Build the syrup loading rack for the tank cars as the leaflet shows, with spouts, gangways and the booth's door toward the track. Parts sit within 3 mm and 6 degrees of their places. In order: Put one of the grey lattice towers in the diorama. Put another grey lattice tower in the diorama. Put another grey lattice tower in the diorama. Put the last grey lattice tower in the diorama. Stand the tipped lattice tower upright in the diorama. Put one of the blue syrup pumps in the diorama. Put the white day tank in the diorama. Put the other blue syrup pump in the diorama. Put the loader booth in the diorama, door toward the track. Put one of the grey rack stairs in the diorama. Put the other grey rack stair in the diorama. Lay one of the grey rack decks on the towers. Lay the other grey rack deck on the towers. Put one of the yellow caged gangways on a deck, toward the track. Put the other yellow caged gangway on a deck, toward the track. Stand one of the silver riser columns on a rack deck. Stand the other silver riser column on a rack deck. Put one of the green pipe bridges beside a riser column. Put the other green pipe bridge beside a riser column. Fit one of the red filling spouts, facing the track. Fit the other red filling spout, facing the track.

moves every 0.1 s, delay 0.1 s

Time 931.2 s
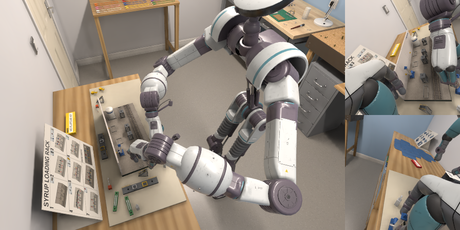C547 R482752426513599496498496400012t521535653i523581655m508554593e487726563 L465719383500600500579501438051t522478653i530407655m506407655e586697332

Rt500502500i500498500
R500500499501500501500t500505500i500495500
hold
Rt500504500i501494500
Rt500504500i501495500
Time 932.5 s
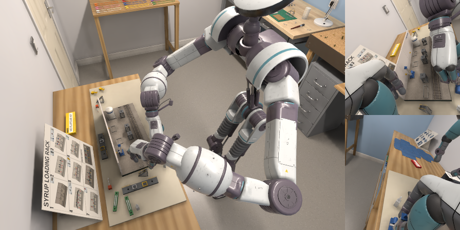C547 R482750426512599496498497400000t521543653i524571655m508554590e486725562 L465719383500600500579501438051t522478653i530407655m506407655e586697332

Rm500500496
Rm500500496
R500500500
Rm501500496
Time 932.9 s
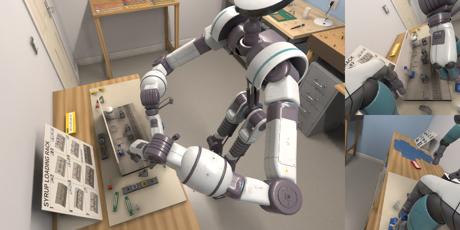C547 R482748426512599497498497400000t521543653i524571655m508554585e485723562 L465719383500600500579501438051t522478653i530407655m506407655e586697332

hold
R500498501m500500496
R497489502500503499500
R493480504500507499500m500501498
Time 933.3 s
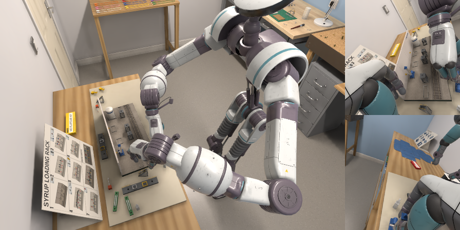C547 R482747426512599497498497400000t521543653i524571655m509554581e485723562 L465719383500600500579501438051t522478653i530407655m506407655e586697332

R487478507500514499500
R483483510501521499500
R479488513501527498500
R476490515501530498500
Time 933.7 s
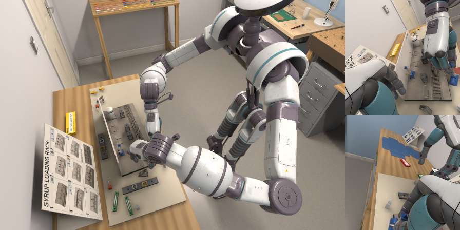C547 R478740428513599495481497402000t521543653i524571655m509555579e484722564 L465719383500600500579501438051t522478653i530407655m506407655e586697332

R474492516501531498500
R474493516501532498500
R474494516501533498500
R474495516500533498500
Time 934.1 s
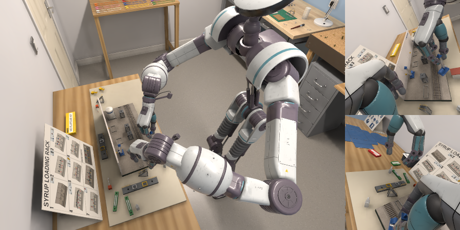C547 R468736434513599490442500419000t521543653i524571655m509555579e486723568 L465719384500600500579501438051t522478653i530407655m506407655e587697332

R474495516500532498500
R474496516500532498500
R474495516500532499500
R475497516500533499500e501504489
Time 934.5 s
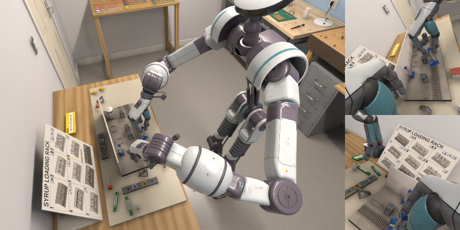C547 R457734441511598484412502452000t521543653i524571655m509555579e488726567 L465719383500600500579501438051t522478653i530407655m506407655e586697332

R475497516500533499500e500504487
R475497515499533498500e500504484
R475498515499532498500 L500500500
R475497516499532499500
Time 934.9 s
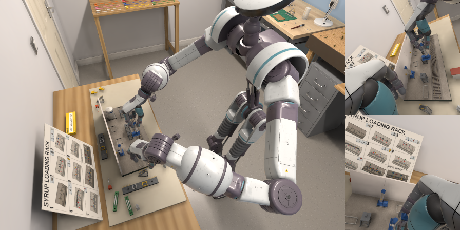C547 R447732447506597478400505495000t521543653i524571655m509555579e489728563 L465719383500600500579501438051t522478653i530407655m506407655e586697332

R475497515499532499500
R476499515499532499500e496500479
R479499512500528500500e482480494
R482499510500524500500e464452512
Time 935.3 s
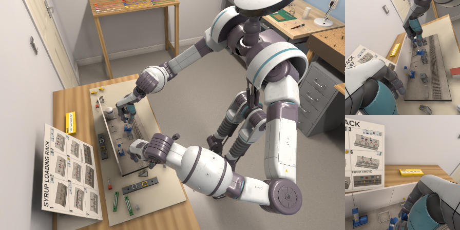C547 R437731454497597474408508538000t521543653i524571655m509555579e489730555 L465719383500600500579501438051t522478653i530407655m506407655e586697332

R482498510500521500500e457434520
R481501513499523499500e459429518
R480502514498526499500e464430510
R478501514498528499500e471436502
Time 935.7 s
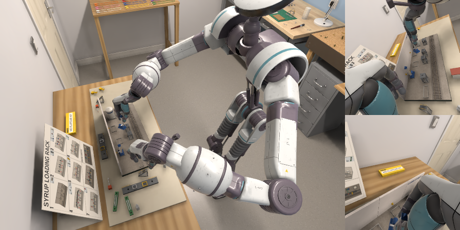C547 R429732458488596476425508566000t521543653i524571655m509555579e475709561 L465719384500600500579500438051t522478653i530407655m506407655e586697332

R478502512498528499500e478447495
R480504512498526500500e485461492
R482507511499524500500e490473491
R485513509499520500500e493483491
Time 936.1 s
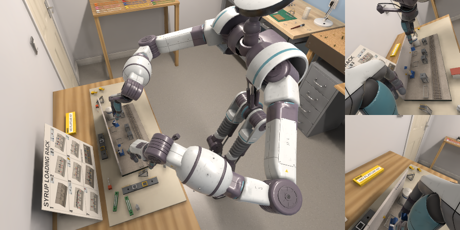C547 R420733464479595479455510589000t521543653i524571655m509555579e465687561 L465719383500600500579500438051t522478653i530407655m506407655e586697332

R487520507499516500500e497494491
R492526505500510500500e501506494
R496524502500505500500e503511496
R500517500
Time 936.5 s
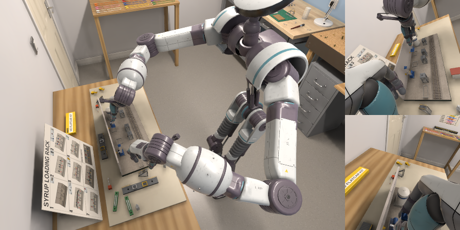C547 R415740468474595483477511597000t521543653i524571655m509555579e464684558 L465719383500600500579500438051t522478653i530407655m506407655e586697332

hold
R500500500
hold
hold
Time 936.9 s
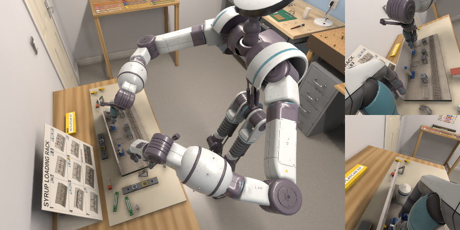C547 R415744468473595483479511597000t521543653i524571655m509555579e465686558 L465719383500600500579501438051t522478653i530407655m506407655e586697332

hold
R500501500500502500500
R500503501500504501500
R500506500
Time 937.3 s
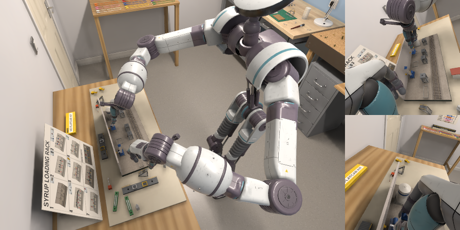C547 R415744468473595484479511597000t521543653i524571655m509555579e465687558 L465719383500600500579501438051t522478653i530407655m506407655e586697332

R500508500
R500506500
R500504500
R501501501
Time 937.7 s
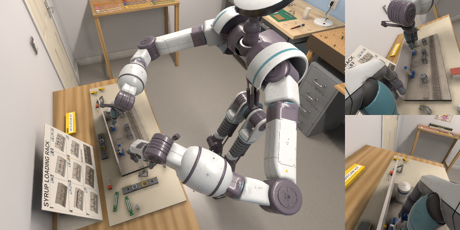C547 R415747468472595485482511598000t521543653i524571655m509555579e465688557 L465719383500600500579501438051t522478653i530407655m506407655e586697332

R502501502
R502500504
R500500504501500499500
R497501499505500496500e496492488
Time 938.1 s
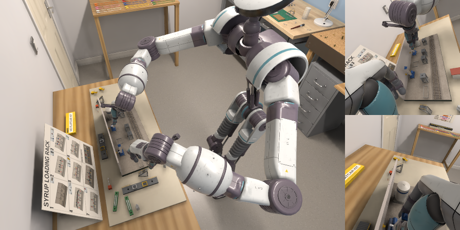C547 R415747469472595484482511598000t521543653i524571655m509555579e465689558 L465719383500600500579501438051t522478653i530407655m506407655e586697332

R494501493510500492500e491477471
R492502488513500490500e488466460
R491502488513501491500e490464458
R495502492509501494500e494477471
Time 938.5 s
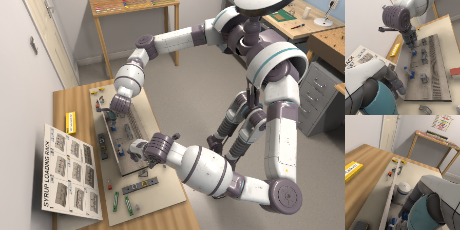C547 R414748468481598495482502598000t521543653i524571655m509555579e462681549 L465719384500600500579501438051t522478653i530407655m506407655e586697332

R498499498t502506498i501495498m500501500
Rt502506499m500501501
Rt501504499i500496499m500500502
Ri500497499m500499504
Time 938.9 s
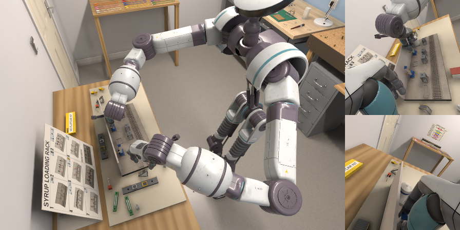C547 R413748466486599503483495598000t521543653i524571655m509556579e461675541 L465719383500600500579501438051t522478653i530407655m506407655e586697332

R500501499t500502500i500498500m500500501
Rt500500499i500499500m500501498e499495499
R500501499t500499500i500500499m500500498
Rm500500498
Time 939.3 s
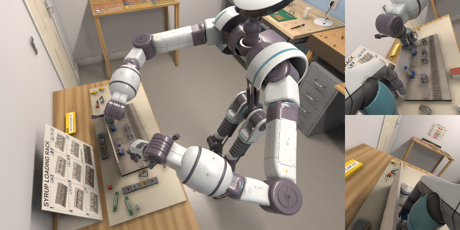C547 R413748466486599503483495598001t521543653i524572655m509556581e460675541 L465719383500600500579501438051t522478653i530407655m506407655e586697332

Rt500499500i500501500
Rt500499500i500502500
Rt500495500i499506500m500500501
Ri499506500m500500502
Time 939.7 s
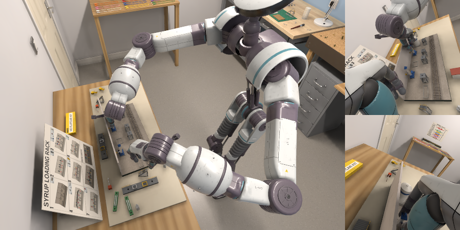C547 R413748466486599503483495598003t521541653i524573655m509556579e460674541 L465719384500600500579501438051t522478653i530407655m506407655e586697332

Rm500499508
Rm500499506
Ri500501500m500497506
Rm499498505
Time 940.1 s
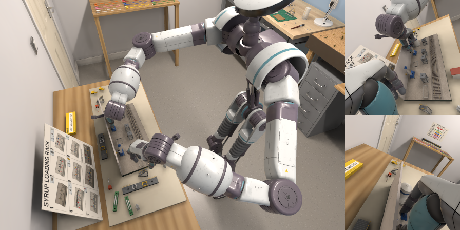C547 R413748466486599503483495598009t521537653i523579655m509554585e460674541 L465719383500600500579501438051t522478653i530407655m506407655e586697332

hold
Rm500500503
R500496500m500501502e499491500
R500490500e497481500
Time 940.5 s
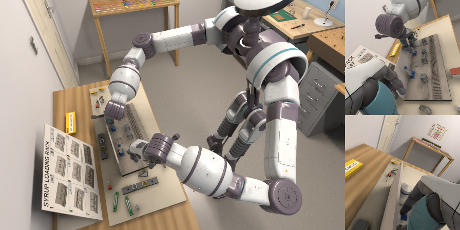C547 R413748466486599503483495598009t521537653i523579655m509552590e460674541 L465719383500600500579501438051t522478653i530407655m506407655e586697332

R500481500m500501501e496471499
R500477500m500501501e496468499
R500473500m500501501e496465499
R500471500e497464499
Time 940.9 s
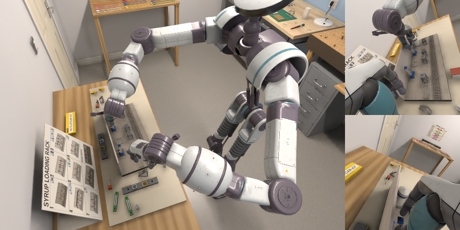C547 R412742466485599503483495598009t521537653i523579655m509553592e459664541 L465719383500600500579501438051t522478653i530407655m506407655e586697332

R500472500e498465499
R499473500e500465498
R500481500e501473498
R500490500
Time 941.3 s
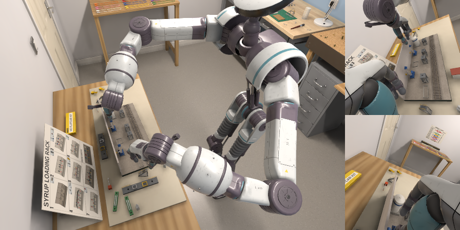C547 R412731466485599502483495598010t521537653i523579655m509554593e458650541 L465719383500600500579501438051t522478653i530407655m506407655e586697332

hold
hold
hold
hold
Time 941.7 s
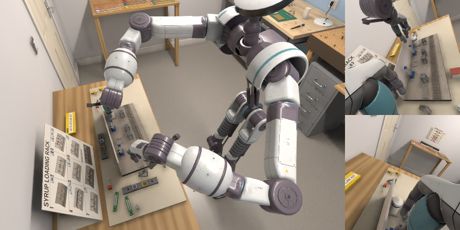C547 R412729466486599503483495598010t521537653i523579655m509554593e458647540 L465719383500600500579501438051t522478653i530407655m506407655e586697332

hold
Rt500499501i500503501m500500501
Rt500488503i500515503m499502514
Rt500471502i501528502m498512538
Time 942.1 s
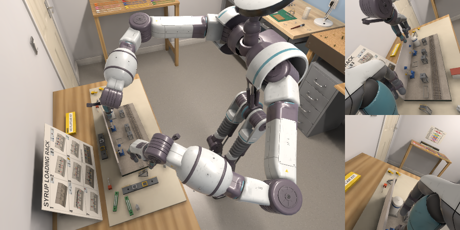C547 R412728466486599502483495598012t521535654i523582656m509554594e458647540 L465719383500600500579501438051t522478653i530407655m506407655e586697332

Rt501462500i505539499m497547555
Rt501464496i506532497m498571544
Rt500476496i505521496m499561521
Rt500488497m500530503
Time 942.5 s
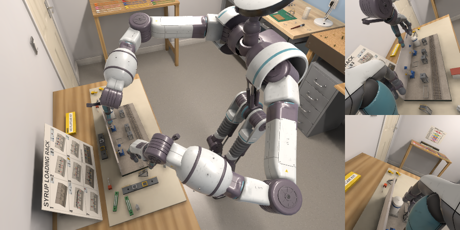C547 R412729466486599502483495598103t522494654i528624655m505611655e458647540 L465719383500600500579501438051t522478653i530407655m506407655e586697332

Rm500510499
hold
hold
R502497499500495500500t500503501i500496501m500496500e500487501 L507500495
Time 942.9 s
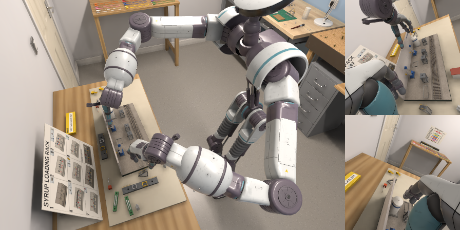C547 R412729466486599503483495598119t521486652i530630654m505629654e458647540 L465719383500600500579501438051t522478653i530407655m506407655e586697332

R505494498500490500500t500507501i500493501m500492500e501477502 L515500489500502500500
R508493497500485500500t500510501i500491500m500489500e502477507 L524500482500503500500
R511496496500481499500t500510500i500491500m500489500e502485511 L529499480500504500500
R512501496500477499500t500510500i500490500m500489500e501490515 L534501476500505500500
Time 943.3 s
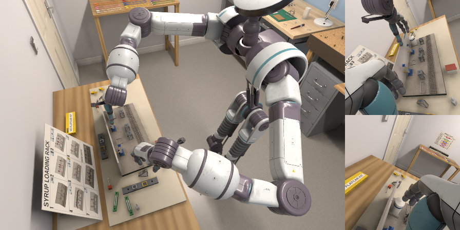C547 R414727465486599500469495595105t522495653i530620654m505620654e459640541 L472719378499600500577501436051t522478653i530407655m506406655e592695330

R512504495500473499500t500510500i500490500m500489500e500491518 L536500474500505500500
R513504494500470499500t500511500i500489500m500489500e501491521 L537500472500505500500
R514503494500469499500t500511500i500490500m500489500e502494525 L536500474500505499500
R515503494500468499500t500511500i500490500m500489500e502500528 L533499476500505499500
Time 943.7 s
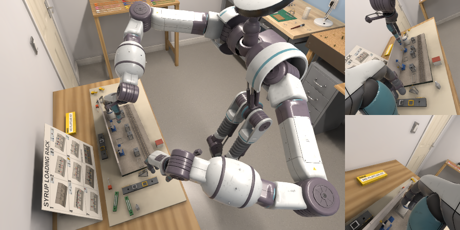C547 R419728463488599496435495576078t522508653i529607655m505606654e459636548 L486719368499600500572501431051t522478653i530407655m506406655e609687326

R514505494500468499500t500511500i500489500m500490500e502501529 L530500478500504499500
R514507494500468499500t500511500i500489500m500490500e502500528 L526501481501504499500
R514504493500468499500t500509500i500495500m500495500e504496527 L521499484500503499500
R514505493500468499500t500502500i500495500m500496500e504497528 L513500490500502500500
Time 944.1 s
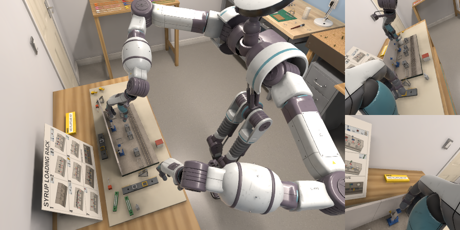C547 R425730460492599493409496540051t522521653i529593655m506593654e460636558 L497719359499600500568501427051t522478653i530407655m506406655e622675324

R514505493500468499500t500502500e505497528
R514506494500468499500t499500500i500498500m500499500e505499527
R513504493499467499500t500507499i500495499m500497499e506498526 L499500500500500499500
R513505493499467499500t500502500i501500500m501500500e506499524
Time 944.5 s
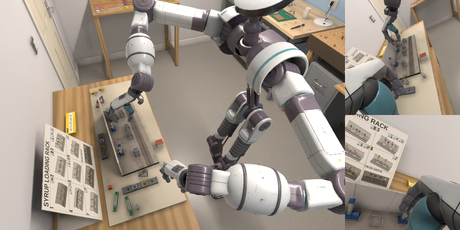C547 R431732456497600492400497496046t521524653i529590655m506590654e462634568 L500719357499600500567501426051t522478653i530407655m506406655e626671323

R514506493500468499500t500503500i500498500m500499500e505500521
R514505493500468500500t500499501i500502501m500501501e505498518
R515506493500468499500t500499500i500501500e504496513
R514505493500468499500m500501500e504492509 L500500500
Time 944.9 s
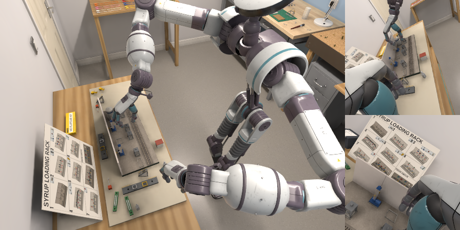C547 R438735454501600493412498453042t521527653i530589655m506590655e464633575 L500719357499600500567500426051t522478653i530407655m506406655e625671323

R513505492500468499500e503488502
R513505492500467500500e502488498
R513507492500468499500e500483490
R512506493500473499500e500477483
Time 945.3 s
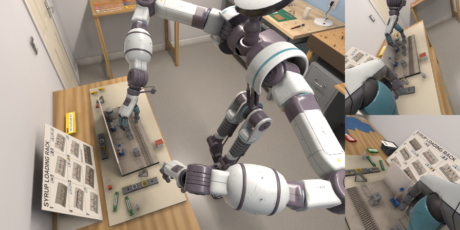C547 R444737451504600495442498419044t521526653i530590654m506590654e465629576 L500719357499600500567500426051t522478653i530407655m506406655e625671323

R509503494499478499500e501471476
R508502495500480500500e503469473
R507503495500482500500e500486482
R507502494500483500500e496515501
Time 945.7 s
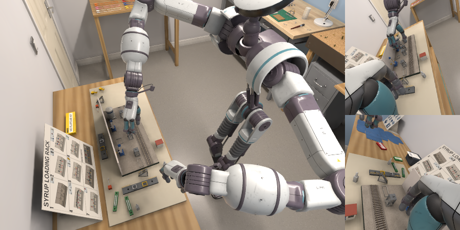C547 R447738448505600497471498404044t521526653i530590654m506590654e466619568 L500719357500600500567500426051t522478653i530407655m506406655e625671323

R508506496500483499500e493543517
R507503497500482500500e494553523
R508502496500477501500
R513507495500472500500
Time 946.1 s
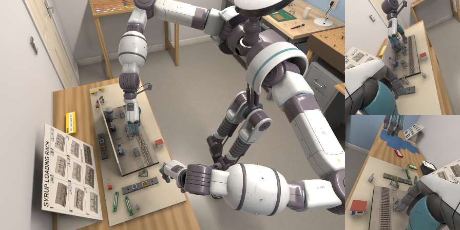C547 R450739446505600498494498400044t521526653i530590654m506590654e464630571 L499719357499600500567500426051t522478653i530407655m506406655e625671323

R515506492500468500500
R515505491500468500500e495536486
R516507491500467501500e495528478
R515507492500467501500e495523473
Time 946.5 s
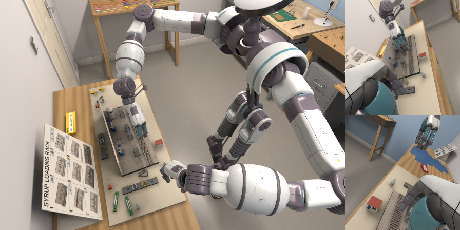C547 R456742444505600500537499407044t521526653i530590654m506590654e462649571 L500719357499600500567500426051t522478653i530407655m506406655e625671323

R515507492500467501500e495521470
R515507492500468501500e495517467
R516508492501468501500e496514464
R515506492501468501500e497510462
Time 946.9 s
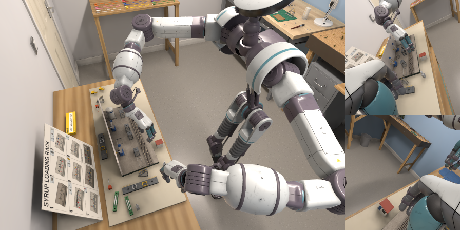C547 R462745440503600501574498433044t521526653i530590654m506590654e460657560 L500719357500600500567500426051t522478653i530407655m506406655e625672323

R515507492501467501500e499508460
R515507492500467501500e499506460
R515507492500468501500e500504460
R514507493501469501500e501504461
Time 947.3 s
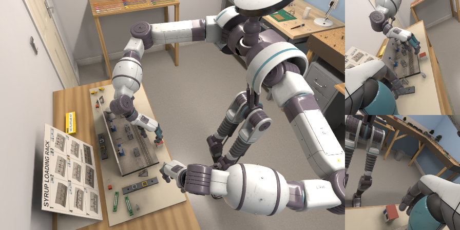C547 R468747437502600500596499472044t521526653i530590654m506590654e459661546 L500719357500600500567500426051t522478653i530407655m506406655e625671323

R513507493501471501500e503502463
R512506493501473501500e504501466
R511507494500475501500e504500470
R510506495500477501500
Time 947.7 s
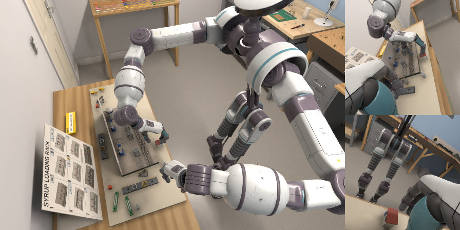C547 R474749434501600500599499511044t521526653i530590654m506590654e459663532 L500719357500600500567500426051t522478653i530407655m506406655e625671323

R509507496500481501500
R508508497501484501500
R505507498501490501500
hold
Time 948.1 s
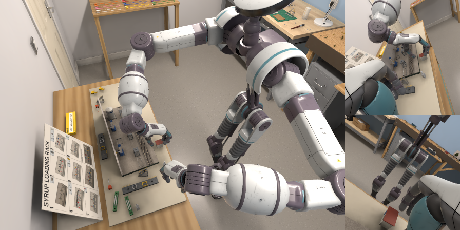C547 R477752433501600500593499536044t521526653i530590654m506590654e460664523 L500719357500600500567500426051t522478653i530407655m506406655e625671323

hold
hold
hold
R500504510
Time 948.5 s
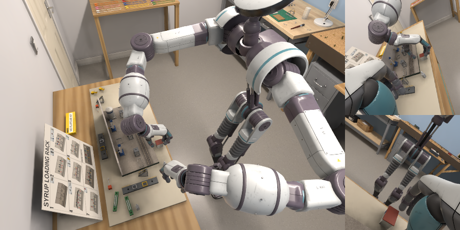C547 R477753433500600501593500538044t521526653i530590654m506590654e461664521 L500719357499600500567500426051t522478653i530407655m506406655e625671323

R500509519e497500517
R500515521
R500516514
R500517507
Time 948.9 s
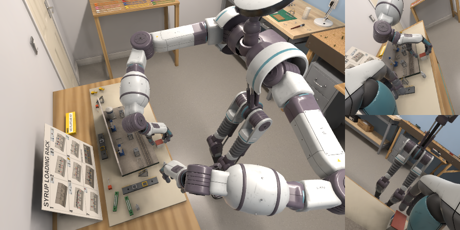C547 R478757439500600500593500538044t521526653i530590654m506590654e460665526 L500719357499600500567500426051t522478653i530407655m506406655e625671323

R500514502
R500508499
hold
hold
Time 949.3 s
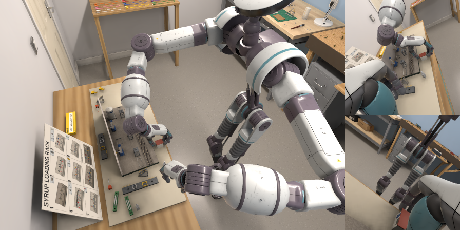C547 R478761440500600501593500538044t521526653i530590654m506590654e460669527 L500719357499600500567500426051t522478653i530407655m506406655e625671323

R500500501
hold
R500501500500499500500t500503500i500497500m500497500
Rt500505500i500496500m500495500
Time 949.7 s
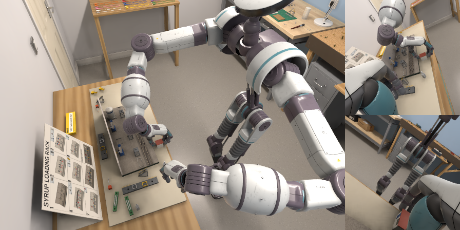C547 R478761440500600501593500538044t521526653i530590654m506590654e460669527 L500719357499600500567500426051t522478653i530407655m506406655e625671323

Ri500496500m500495500
Rt500504500i500496500m500495500
Rt500503500i500496500m500495500
Rt500499500i500496500m500499500
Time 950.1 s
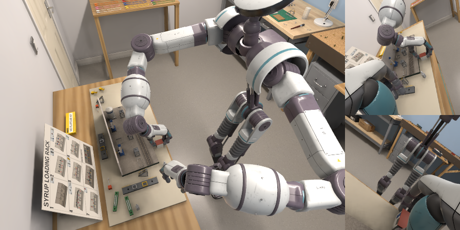C547 R478762440500600501592500538034t521530653i530585655m506584655e460669527 L500719357499600500567500426051t522478653i530407655m506406655e625671323

Rt500502500i500499500
Rt500507499i500498499m500499499
R500498500
R500496500t501508498i500496499m500497499
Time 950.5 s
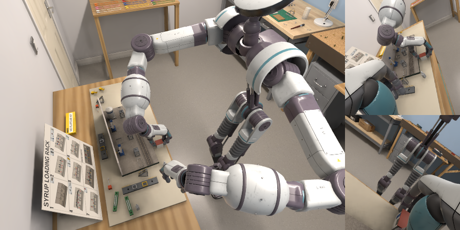C547 R478762440500600501592500538033t521531653i530584654m506584654e460669527 L500719357499600500567500426051t522478653i530407655m506406655e625671323

R500492500e498492501
R501488500m500496499e498490502
R501488500t500506499i500495499
hold
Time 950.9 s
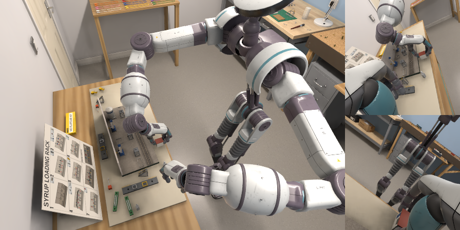C547 R478758440500600501592500538032t522532653i530584654m506584654e460666527 L500719357500600500567500426051t522478653i530407655m506406655e625672323

R500499500500500500500
hold
hold
R492495501499506499500
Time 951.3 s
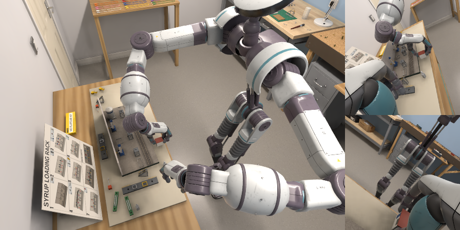C547 R478757440500600500592500538032t522531653i530583654m506583654e460666528 L500719357499600500567500426051t522478653i530407655m506406655e625671323

R484490502499513498500
R476487503499519498500e497497523
R472487504498523498500e498497526
R467487504497527498500e498498532
